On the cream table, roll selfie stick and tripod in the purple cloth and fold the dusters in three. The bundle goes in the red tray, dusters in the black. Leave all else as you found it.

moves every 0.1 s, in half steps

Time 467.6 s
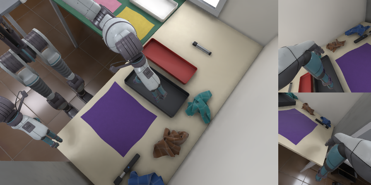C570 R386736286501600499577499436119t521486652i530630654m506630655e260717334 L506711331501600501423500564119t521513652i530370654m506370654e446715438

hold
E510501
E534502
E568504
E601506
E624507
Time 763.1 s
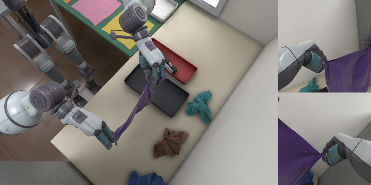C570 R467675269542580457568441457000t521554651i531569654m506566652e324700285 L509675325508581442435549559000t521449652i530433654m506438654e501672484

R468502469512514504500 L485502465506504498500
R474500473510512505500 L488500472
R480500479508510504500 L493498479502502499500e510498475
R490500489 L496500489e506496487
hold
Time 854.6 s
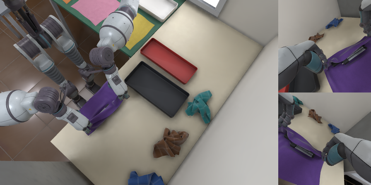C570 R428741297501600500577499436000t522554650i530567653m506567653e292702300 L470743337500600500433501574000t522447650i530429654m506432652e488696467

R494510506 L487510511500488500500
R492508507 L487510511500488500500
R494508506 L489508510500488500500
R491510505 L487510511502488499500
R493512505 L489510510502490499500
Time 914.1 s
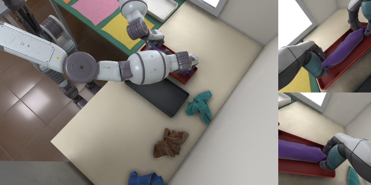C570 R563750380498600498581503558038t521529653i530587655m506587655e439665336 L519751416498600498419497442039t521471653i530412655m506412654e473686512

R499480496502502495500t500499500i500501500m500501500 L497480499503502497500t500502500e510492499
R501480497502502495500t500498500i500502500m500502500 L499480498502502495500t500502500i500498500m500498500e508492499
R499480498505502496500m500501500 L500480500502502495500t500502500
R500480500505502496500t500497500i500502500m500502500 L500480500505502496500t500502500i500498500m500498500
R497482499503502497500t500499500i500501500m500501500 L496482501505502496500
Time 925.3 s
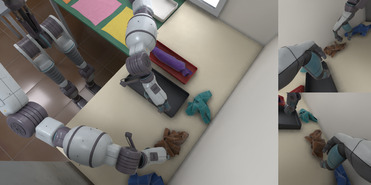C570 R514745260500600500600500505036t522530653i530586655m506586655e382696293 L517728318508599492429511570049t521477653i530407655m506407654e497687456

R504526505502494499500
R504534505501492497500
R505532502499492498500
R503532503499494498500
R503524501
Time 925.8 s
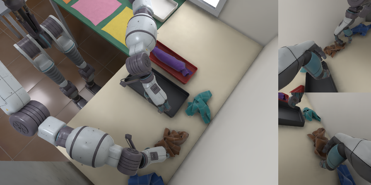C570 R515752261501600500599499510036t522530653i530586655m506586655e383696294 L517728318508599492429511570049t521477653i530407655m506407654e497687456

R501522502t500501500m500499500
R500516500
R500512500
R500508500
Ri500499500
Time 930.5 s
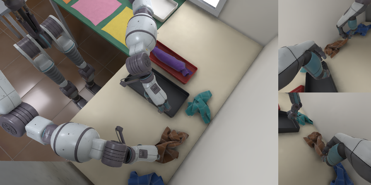C570 R506738262510600498599490491000t522551651i530570654m506567652e368703295 L517728318508599492429511570049t521477653i530407655m506407654e497687456

R469462502497520492500
R468466505497520492500
R468466505499520492500
R467464503499520492500
R469464502498520494500
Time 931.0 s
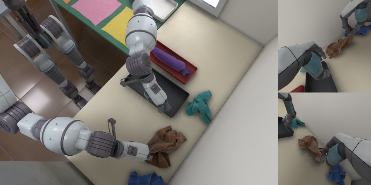C570 R498729262517598495595483473000t522551651i530570654m506567652e358708298 L517728318508599492429511570049t521477653i530407655m506407654e497687456

R469466502498518494500
R476472504498514494500
R482480502499512496500
R490488501
R496496501500502500500
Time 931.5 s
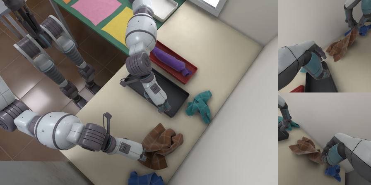C570 R493723263519598492591479464000t522551651i530570654m506567652e353712301 L517728318508599492429511570049t521477653i530407655m506407654e497687456

R500502500
hold
hold
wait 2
R501498502 L497506497497500497500
R501496502499502498500 L494512494494500494500
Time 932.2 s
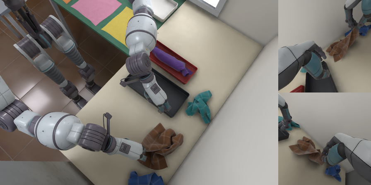C570 R493723263519598492591479464000t522551651i530570654m506567652e353711301 L517728318509599492429512569049t521477653i530407655m506407654e497687457

R499492503 L488520489490500489500
R499488503499502498500 L488522485486500484500
R499484503499502496500 L485528482483500483500
R499486503499504496500 L483528483481500483500
R499488503 L483530483481500483500
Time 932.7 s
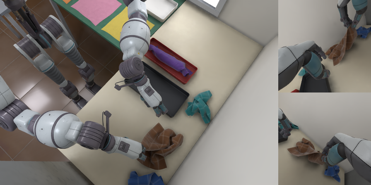C570 R493720263521597491590477463000t522551651i530570654m506567652e352712302 L514734314519596482431527568050t521477653i530407655m506407654e490694458

R501486502499502498500 L486528484483500481500
R501486502499502498500 L486528484483500481500e464534506
R499488503499504496500 L483530483483500483500e463534504
R499486504 L483530483481500483500e458536502
R499486504499502498500 L486530484481500483500
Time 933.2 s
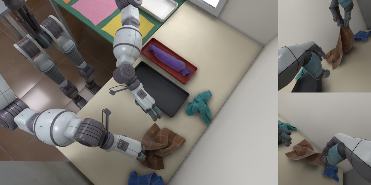C570 R493717264523597490588475460000t522551651i530570654m506567652e352713303 L511740309533589468437546562050t521477653i530407655m506407654e481703459

R501484502497502499500 L486528484483500483500
R501488502497504499500 L486530484483500483500
R501492502499504498500 L486524486486500484500
R499492503 L490518491490500489500
R498496501499500498500 L496508495494500494500
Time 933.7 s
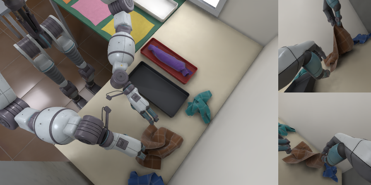C570 R493714264524596488587473458000t522551651i530570654m506567652e353713304 L508746305545578456445563555050t521477653i530407655m506407654e470711459

L499504498
hold
hold
hold
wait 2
L497502499496494501500
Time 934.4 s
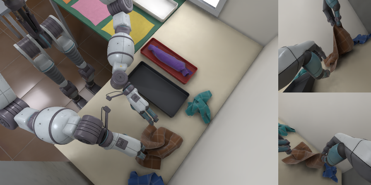C570 R493714264525596488587472459000t522551651i530570654m506567652e353713304 L508747304546576455446565554050t521477653i530407655m506407654e469712459

L496504495491488503500
R500500500 L490506491486482507500e460528478
L492504488481476507500e451532471
L490506489479474507500
L487508488479472507500
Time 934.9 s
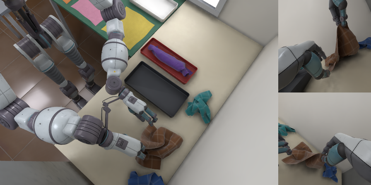C570 R493714264525596488587472459000t522551651i530570654m506567652e353713304 L506748302550572452434567533050t521477653i530407655m506407654e459718453

L489506487479472507500
L487508488479472507500
L490506489481472507500
L489506487481474507500
L497504484483478506500
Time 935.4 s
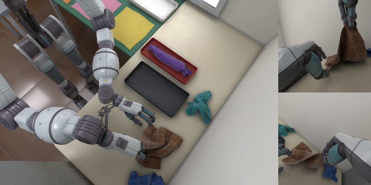C570 R493714264525596488587472459000t522551651i530570654m506567652e353713304 L504750299556568452425566505050t521477653i530407655m506407654e444725443

L504504482489484504500
L512504481494492502500e497498467
L519504481e510494475
L523500481e515492478
L522502479
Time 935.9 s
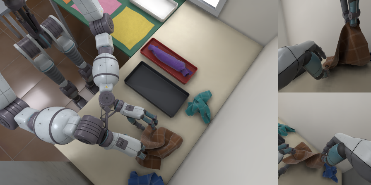C570 R493714264525596488587472459000t522551651i530570654m506567652e353713304 L508751294558567453424565498050t521477653i530407655m506407654e443725435

L522500479
R500500500 L522500479
L521500486
L521502495
L519500506
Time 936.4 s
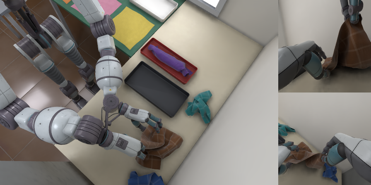C570 R493714264525596488587472459000t522551651i530570654m506567652e353713304 L513751291558567453424565499050t521477653i530407655m506407654e445723430

L517500513
L514500516
L514500516
L516500516
L516500516
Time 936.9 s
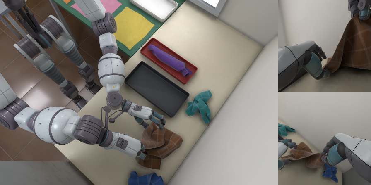C570 R493714264525596488587472459000t522551651i530570654m506567652e353713304 L517751295558567453424565499050t521477653i530407655m506407654e447723434

L513500512
L508500510
L504500505
hold
hold
L503500503e508498504
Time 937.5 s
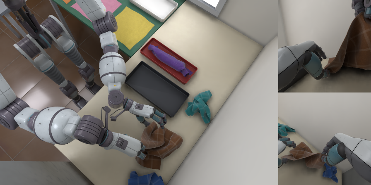C570 R493714264525596488587472459000t522551651i530570654m506567652e353713304 L519751296558567452424565499050t521477653i530407655m506407654e448723435

L504498505e508498506
L505496509e507498508
L505496509
L505498509t500499500i499501500m500501500
L503500508i499502500m500502500
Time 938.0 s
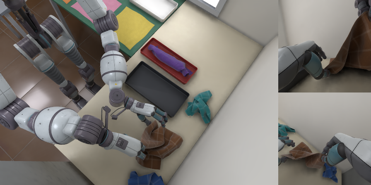C570 R493714264525596488587472459000t522551651i530570654m506567652e353713304 L520750298558567453424565499049t521477653i530407655m506407654e449723437

L499502504i500501500m500501500
L498502501t500493499i500504499m500502499
L496504499t500498500i500503500m500503500
L496504499t500496500i500504500m500504500
L496504499t500498501i500504501m500504501
